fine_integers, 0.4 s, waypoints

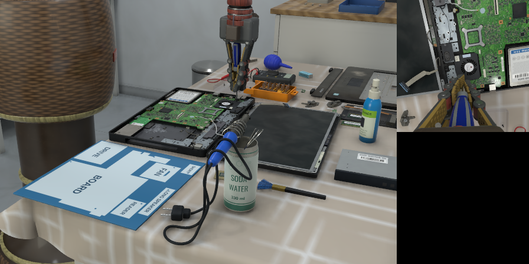R 550 -178 65, 0 0 -100, -86 51 0, 11. Base. Camera 416 -1443 457, 2 92 -39, 100 -2 1
55010,-17831,6510,15610,-27244,11,1060,0,0,0

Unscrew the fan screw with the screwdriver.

55129,-17834,6445,26293,-17194,7,137,1,-10,1
